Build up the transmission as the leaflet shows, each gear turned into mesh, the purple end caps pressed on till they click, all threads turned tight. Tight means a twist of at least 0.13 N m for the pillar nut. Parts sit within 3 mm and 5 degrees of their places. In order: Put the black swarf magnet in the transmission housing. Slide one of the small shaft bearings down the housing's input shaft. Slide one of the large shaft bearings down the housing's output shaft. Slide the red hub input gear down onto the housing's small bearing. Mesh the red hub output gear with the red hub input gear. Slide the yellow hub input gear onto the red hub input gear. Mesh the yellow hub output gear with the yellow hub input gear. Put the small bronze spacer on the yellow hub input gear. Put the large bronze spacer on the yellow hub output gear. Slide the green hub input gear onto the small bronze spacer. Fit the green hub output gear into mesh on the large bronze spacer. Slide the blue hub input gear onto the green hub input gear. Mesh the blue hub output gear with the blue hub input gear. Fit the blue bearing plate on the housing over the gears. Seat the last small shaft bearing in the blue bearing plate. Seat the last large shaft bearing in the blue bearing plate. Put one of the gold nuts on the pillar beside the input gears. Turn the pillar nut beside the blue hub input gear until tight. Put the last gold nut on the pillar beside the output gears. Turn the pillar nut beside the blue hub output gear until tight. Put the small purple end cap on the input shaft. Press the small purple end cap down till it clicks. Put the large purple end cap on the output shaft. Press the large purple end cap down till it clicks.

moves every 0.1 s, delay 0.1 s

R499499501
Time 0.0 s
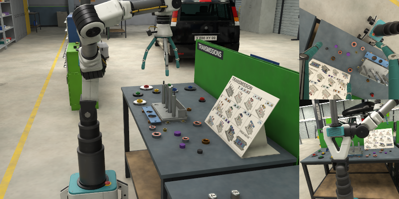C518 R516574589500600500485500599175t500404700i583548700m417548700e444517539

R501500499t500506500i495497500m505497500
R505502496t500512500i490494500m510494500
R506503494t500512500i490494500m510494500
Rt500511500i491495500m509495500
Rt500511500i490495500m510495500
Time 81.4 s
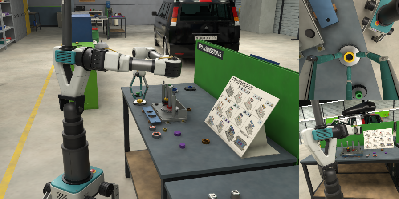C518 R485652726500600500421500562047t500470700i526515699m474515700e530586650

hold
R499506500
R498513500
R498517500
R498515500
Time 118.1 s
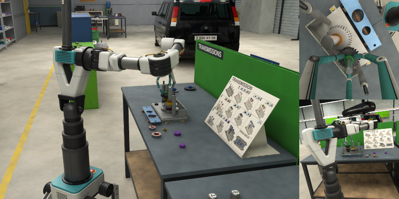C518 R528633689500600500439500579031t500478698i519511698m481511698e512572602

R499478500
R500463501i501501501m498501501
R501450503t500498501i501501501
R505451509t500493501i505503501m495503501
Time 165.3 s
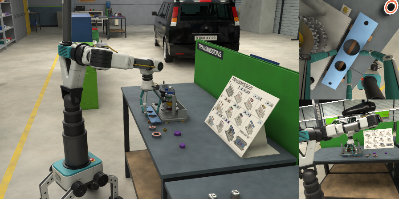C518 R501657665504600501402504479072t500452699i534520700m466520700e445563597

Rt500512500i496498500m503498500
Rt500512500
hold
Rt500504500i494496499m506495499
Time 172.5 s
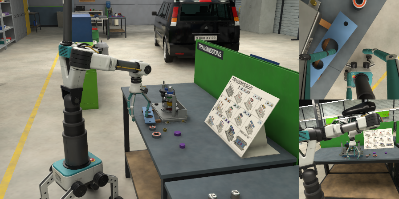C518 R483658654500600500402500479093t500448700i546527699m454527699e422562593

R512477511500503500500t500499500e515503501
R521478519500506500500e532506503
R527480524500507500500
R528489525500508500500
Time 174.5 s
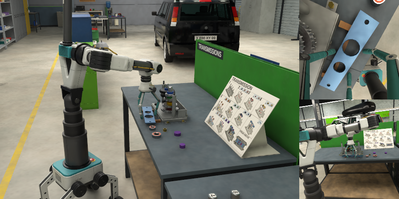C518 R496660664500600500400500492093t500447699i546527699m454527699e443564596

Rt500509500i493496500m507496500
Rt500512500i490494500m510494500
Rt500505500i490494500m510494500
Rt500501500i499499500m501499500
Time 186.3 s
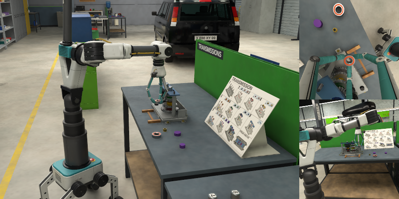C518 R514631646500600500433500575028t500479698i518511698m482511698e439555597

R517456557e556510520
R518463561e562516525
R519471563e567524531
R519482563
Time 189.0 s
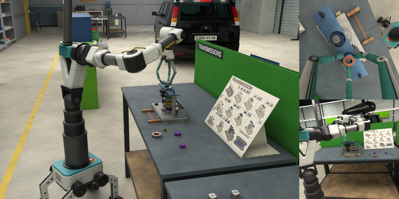C518 R528618689500600500433500575034t500476698i520512698m479512699e481570617

R498483501t500500501i500499501m499501501
R499486501t500506501i498498501
R498491501t500504501
Rt500505500i496498500
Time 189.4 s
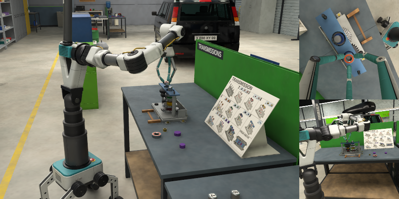C518 R528614689500600500433500575032t500480699i519511699m478513700e483571618

Rt500504500i496498500
Rt500502499i498499499m503498499
Rt500507498i492495497m511493497
R499498500t500501500i499499500m504497500
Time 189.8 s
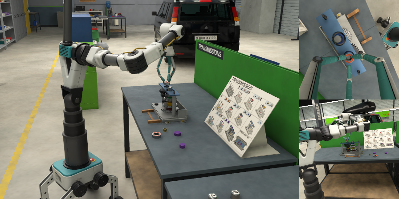C518 R528613689500600500433500575025t500484699i515509699m480512699e483571618

Rt500499501m502499501
R499500500t500499501i501501501m500500501
R498505501t500506499i493496498m508496498
R498511501t500499500i501501500m500500501
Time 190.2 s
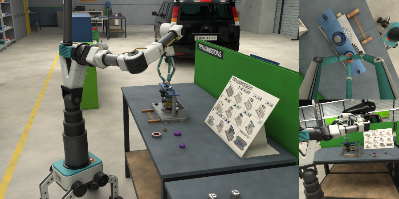C518 R528613689500600500433500575018t500486699i513507699m485509699e483571618

R498516500i502501501m500500501
R498519500
R499521500t500495502i504502502m497502502
R499522500t500495502i504503502
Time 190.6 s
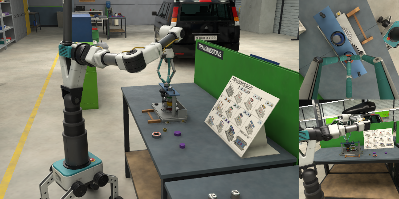C518 R528617689500600500433500575012t500487698i511506698m489506698e482570617

R499521500t500495502m496503502
R499518500t500495502i505504503m495504503
hold
Ri505504503
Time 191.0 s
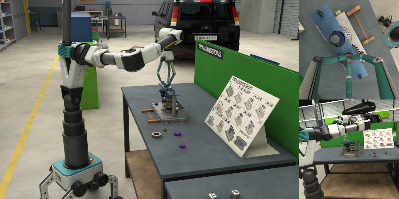C518 R528620689501600500433500575015t500485699i512506698m488506698e480569616

Rt500495502i506505503m495504503
hold
Rm494505503
Rt500491503i509507504m491507503
R499508500t500484503i516511504m485510503
R499499499t500480502i520513503m481512503
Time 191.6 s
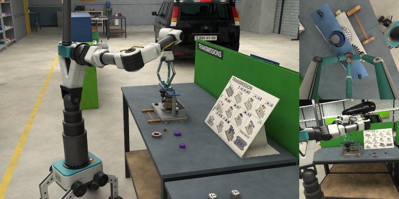C518 R528620689501600501433500575015t500485699i512506698m488507698e480569616

R499489494t500479502i522514503m481512503
R497473487t500500499i501500499m499500499
R492469473t500503499i497497498m502498498
R489473460t500499499i499499498m500500498e466476476
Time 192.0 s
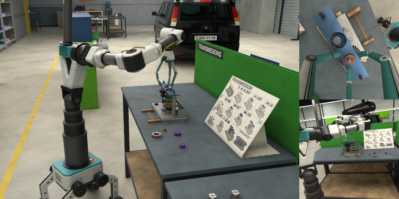C518 R528618687500600500433500575057t500466701i531519701m470518701e480569616

R487484447e451471468
R485494439m497501500e443472467
R485504434m499500500
R486512433
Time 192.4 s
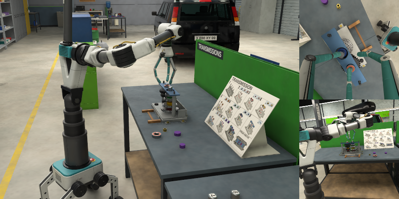C518 R525612672500600500433500574057t500465700i530518699m470518699e467560607

R486519434
R487525437
R487529438e453499484
R487532439
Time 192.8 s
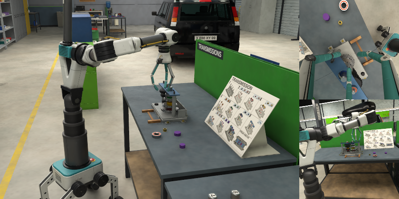C518 R520617650500600500433500575057t500465700i530518699m470517699e447554599

R487533440
R487534440
R488534441
R488534441e475509494
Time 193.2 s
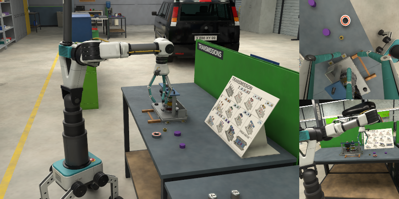C518 R516628630500600501433499575057t500465700i530518699m470517699e433554596

R488535441e478513494
R488535442e481515495
R488537448e487515496
R490538456e491517496
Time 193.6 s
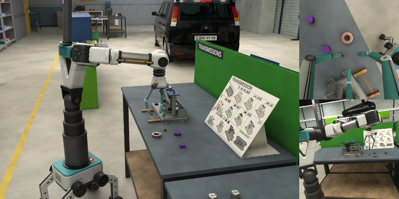C518 R512640611500600501433499575057t500465700i530518699m470517699e424557594

R493535470
R496529482
R498519492
hold
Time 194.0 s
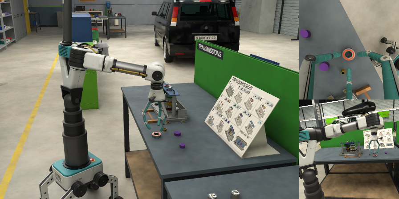C518 R509652599500600501433499575057t500465700i530518699m470517699e421562593

hold
hold
hold
hold
hold
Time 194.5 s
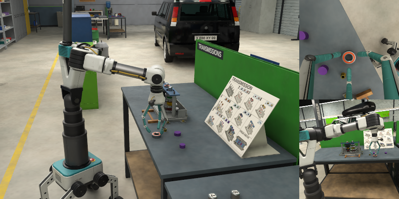C518 R509655598500600500433500575057t500465700i530518699m470517699e421562593

R500498502
hold
hold
R500499502
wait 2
R499507500
R499514500
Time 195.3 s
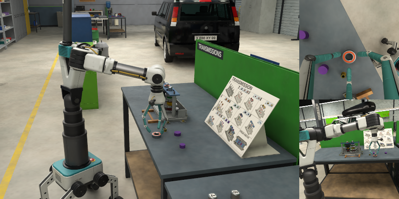C518 R510655598500600500433500575057t500465700i530518699m470517699e422562593

R499519500
R499517501
R499511501
hold
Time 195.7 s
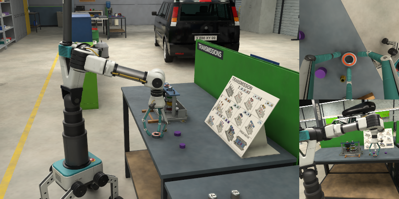C518 R510660598500600500433500575057t500465700i530518699m470517699e422564593

hold
Rt500503500i498499500m502499500
Rt500509500i493496500m507496500
Rt500501500i499499500m502499500
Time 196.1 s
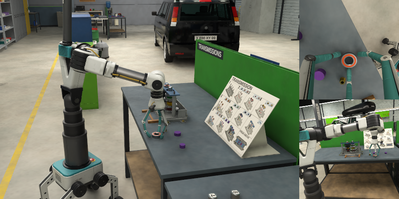C518 R510662598500600500433500575056t500466700i530518699m470517699e423564592

Rt500508498i490494498m510494498
Rt500515496i481489495m519489495
Rt500520495i477486493m523487493
Ri479488493
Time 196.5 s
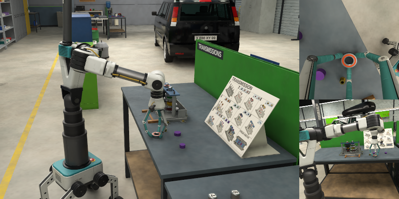C518 R510662598500600500433500575041t500473699i523513699m477513699e423564592

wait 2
R500487504t500516496
R501474508e502497501
R505460519e505491502
R508453530e510489503
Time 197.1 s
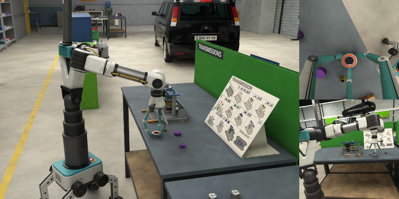C518 R510659599500600500433500574040t500474699i523514699m477513699e422563593

R511451541e514488503
R512452547
R513454550
R514455551
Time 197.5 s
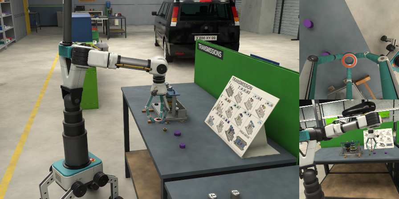C518 R513644610500600500433500575040t500474699i523514699m477513699e425559594

R514455552e531492507
R514455552e533496507
R513456552
R513458553
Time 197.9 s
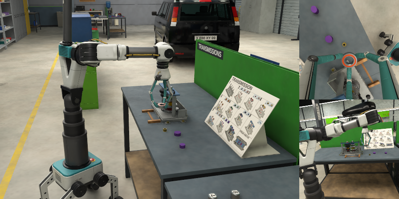C518 R518630626500600500433500575040t500474699i523514699m477513699e434555595

R514462555
R515466558
R516473561e551509518
R517479562e555515521
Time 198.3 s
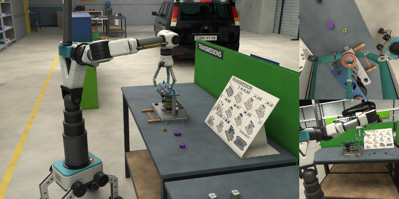C518 R523617644500600500433500575040t500474699i523514699m477513699e446554599

R516488560
R515495554
R510502544
R507505532
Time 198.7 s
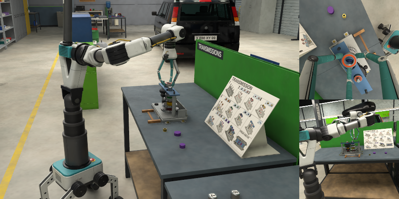C518 R530612663500600500433500575040t500474699i523514699m477513699e464559606

R503504518
hold
R499499502
hold
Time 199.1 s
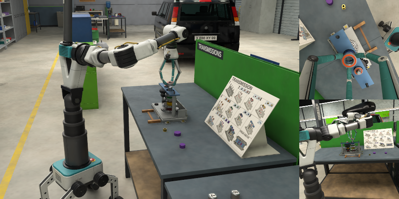C518 R532614671500600500433500575040t500474699i523514699m477513699e471562610

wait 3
R497498500
hold
hold
R498498500
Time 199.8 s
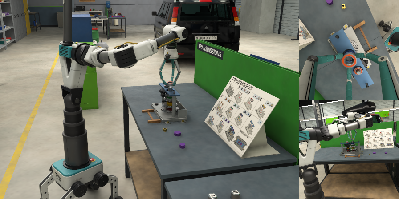C518 R532614671500600500433500575040t500474699i523514699m477513699e471562610

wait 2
R499503500
R499509500
R498514500
R498514500t500512497i484491495m516491495
Rt500504499i495497499m506497499
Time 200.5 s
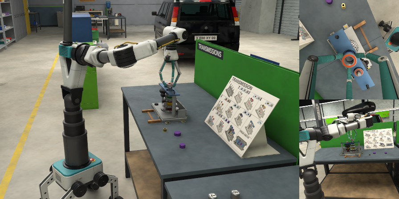C518 R532617671500600500433500575040t500474699i523514699m477513699e470562609

Rt500499500i501500500m499500500
R499500500t500499500i501501500m499501500
R499498500t500499500i502501500m499501500
R499493500t500498500i502501500m499501500
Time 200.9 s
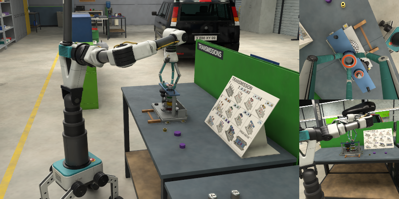C518 R532619671500600500433500575043t500472699i524514699m475514699e470562609

R498488500m498501500
R498484500
R498483500t500501501i499499501m502499501
R499486501t500507501i494496501m507495501
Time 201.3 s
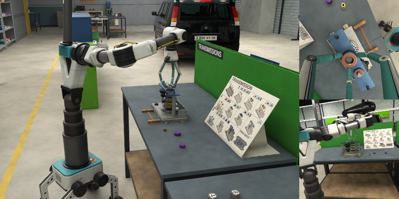C518 R532616671500600500433500575048t500470699i526515699m474516699e470562609

Rt500501500i498499500m502498500
Rt500508498i489494497m510494497
Rt500504500i497498500m504498500
R498498500t500503501i498498501
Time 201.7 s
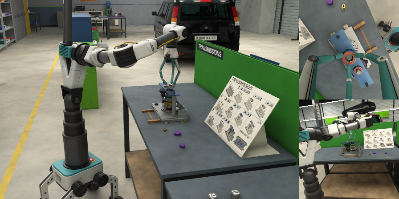C518 R532613671500600500433500575036t500475699i521512699m479512699e471562610

Rt500501500i499499500m502499500
Rt500509497i487493496m512493496
Rt500501500i500500501m499500500
R498501500i504502502
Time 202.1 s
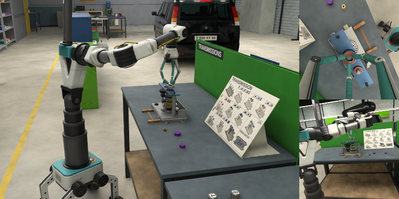C518 R532613671500600500433500575015t500484697i511506697m489506697e471562610

R498506500i507504502m493504502
R498511500
R499516500
R499520501
